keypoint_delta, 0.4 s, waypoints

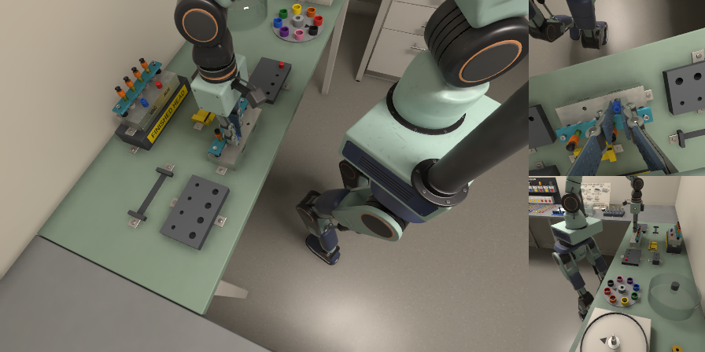R -94 489 349, -1 100 0, -38 0 -92, 13. Camera 1430, -5 90 44, 100 5 0

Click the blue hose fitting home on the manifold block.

R500516500493500489507500511
